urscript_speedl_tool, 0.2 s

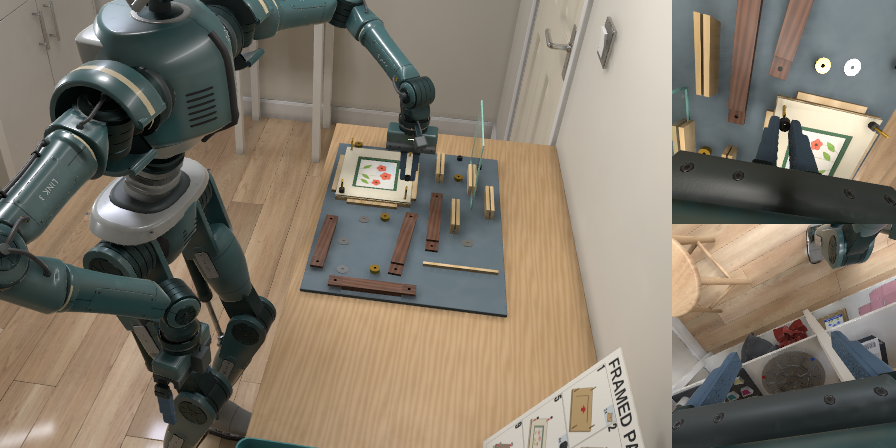R -221 987 789, 0 100 -1, 34 1 94, 110. L 200 911 1366, 0 100 -2, -99 0 15, 13. Base. Camera 1003, 2 61 79, 100 -4 0

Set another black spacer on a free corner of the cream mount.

speedl(in_tool([0.000, 0.000, 0.000, 0.00, 0.00, 0.00]), a=5) # right
rq_move(0) # right
speedl(in_tool([-0.001, -0.004, 0.023, 0.00, 0.10, 0.00]), a=5) # left
rq_move(255) # left
set_base([0.000, 0.000, 0.00])
